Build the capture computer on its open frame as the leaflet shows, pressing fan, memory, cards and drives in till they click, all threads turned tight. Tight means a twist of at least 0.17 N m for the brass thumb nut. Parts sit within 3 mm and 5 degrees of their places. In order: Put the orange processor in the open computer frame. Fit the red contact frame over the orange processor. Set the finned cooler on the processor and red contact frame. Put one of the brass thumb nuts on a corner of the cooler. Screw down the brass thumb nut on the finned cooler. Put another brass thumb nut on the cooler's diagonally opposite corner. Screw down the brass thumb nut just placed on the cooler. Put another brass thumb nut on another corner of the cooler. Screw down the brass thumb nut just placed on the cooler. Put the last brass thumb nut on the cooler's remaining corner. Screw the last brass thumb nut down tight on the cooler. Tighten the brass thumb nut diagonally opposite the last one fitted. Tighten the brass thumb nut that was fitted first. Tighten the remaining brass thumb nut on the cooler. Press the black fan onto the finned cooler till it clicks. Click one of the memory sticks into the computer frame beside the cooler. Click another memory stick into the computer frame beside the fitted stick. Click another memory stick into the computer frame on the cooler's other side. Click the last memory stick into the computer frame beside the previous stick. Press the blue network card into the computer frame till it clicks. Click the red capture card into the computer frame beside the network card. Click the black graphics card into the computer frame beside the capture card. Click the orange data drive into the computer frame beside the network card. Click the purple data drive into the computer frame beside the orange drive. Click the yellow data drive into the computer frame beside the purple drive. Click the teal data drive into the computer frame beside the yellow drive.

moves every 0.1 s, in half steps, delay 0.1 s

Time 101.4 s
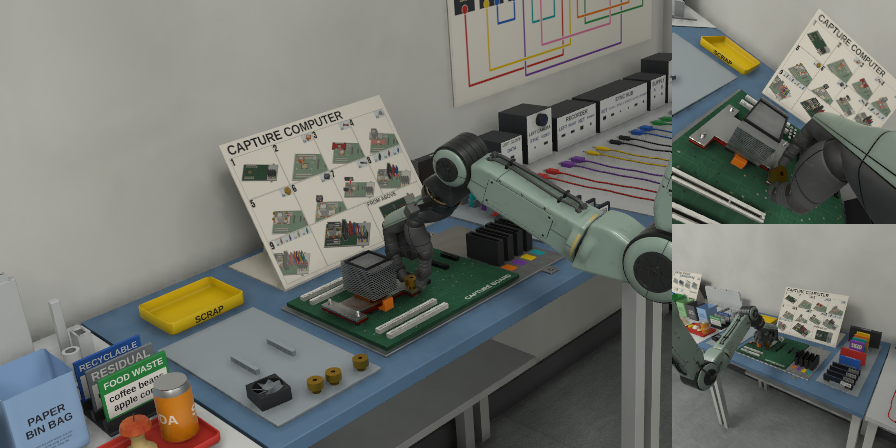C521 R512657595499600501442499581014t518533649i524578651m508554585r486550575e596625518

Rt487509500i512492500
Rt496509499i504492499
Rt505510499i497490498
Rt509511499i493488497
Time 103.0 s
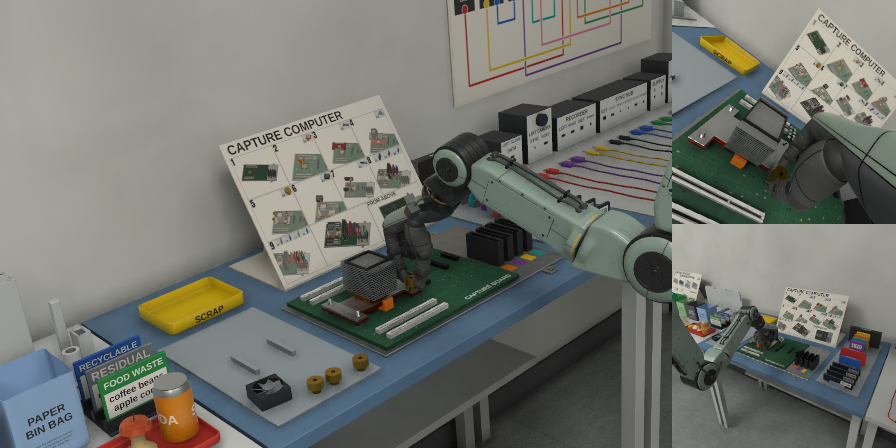C521 R513657595499600501442499581010t521536649i521575651m508554585r486550575e596625518

Rt496497500i502503500
Rt489500500i509500500
Rt484505500i514495500
Rt485508500i514492500
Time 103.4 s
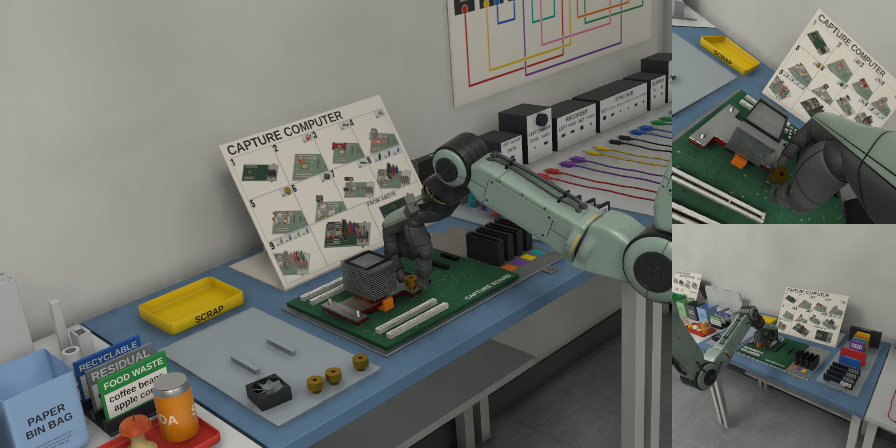C521 R512657595499600501442499581014t514533649i527578651m508554585r486550575e596625518

Rt492509499i507492499
Rt502510499i500490498
Rt508511499i494489497
Rt509510499i494489497
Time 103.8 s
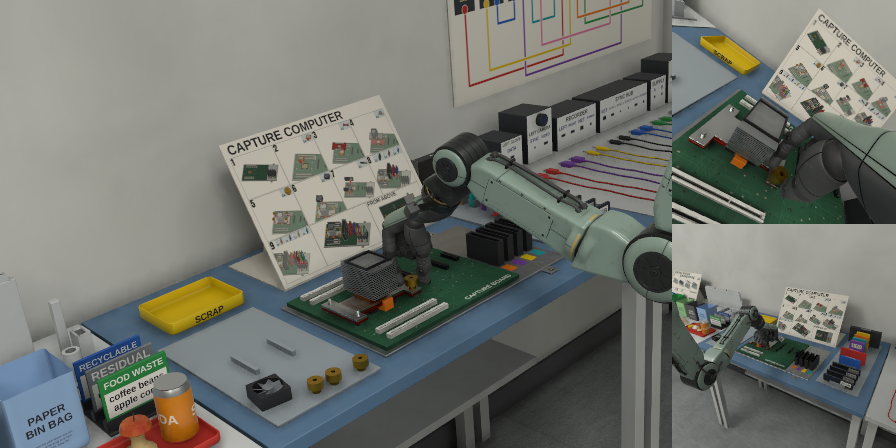C521 R512657595499600501442499581000t505543649i536568650m508554585r486550575e596625519

Rt510506500i495492498
Rt510506499i495493497
R500502500t511506499i494493497
Rt512506498i494493496
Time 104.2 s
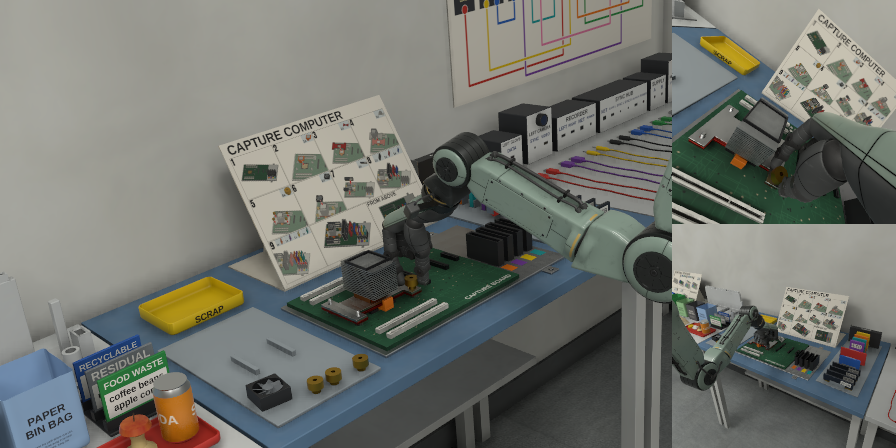C521 R512657595499600501442499581000t507542649i533569651m508554585r486550575e596625519

Rt513507497i494493496
Rt514508497i494492496
Rt513510497i494490497
Rt512511497i496489497
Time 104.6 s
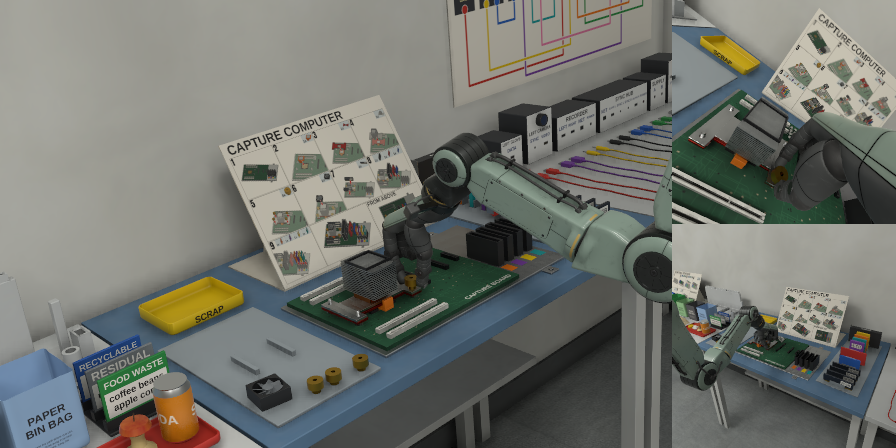C521 R512657595499600501442499581008t514537649i526574650m508554585r486550575e596625519

hold
Rt503498500i499502500
Rt501495500i499505500
Rt498496500i500504500
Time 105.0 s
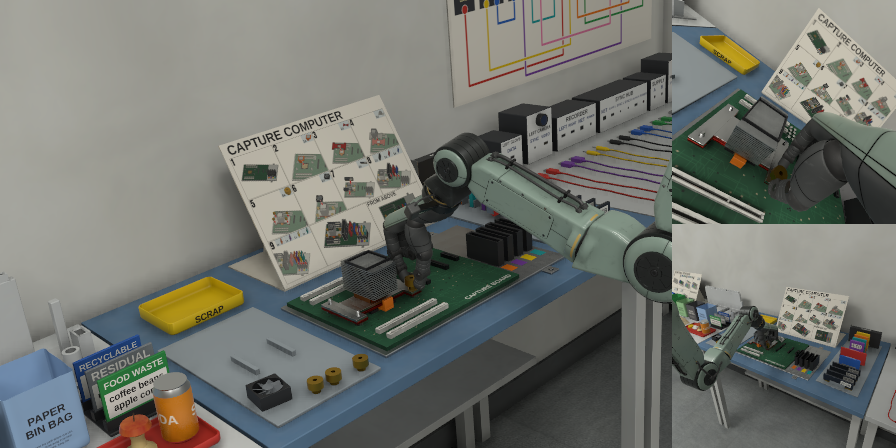C521 R513657595499600501442499581010t522535649i521576651m508554585r486550575e596625518

Rt492498500i506502500
Rt485503500i513497500
Rt484508500i516493500
Rt489509499i510491499
